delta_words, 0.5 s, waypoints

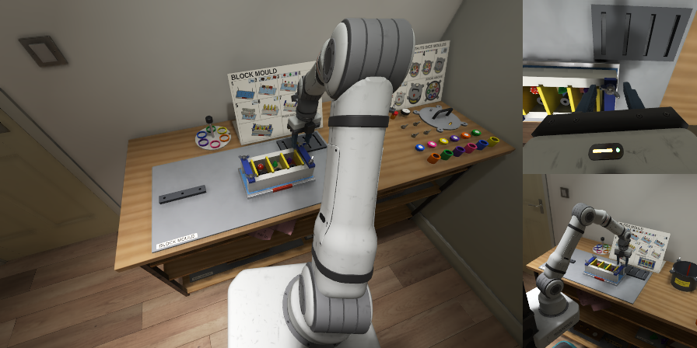R 153 560 615, 0 100 -1, 91 0 42, 49. Base. Camera 678, 0 77 63, 100 0 0

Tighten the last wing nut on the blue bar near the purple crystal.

R left 8 up 1 away 10 ccw 50 close 7 B500500500
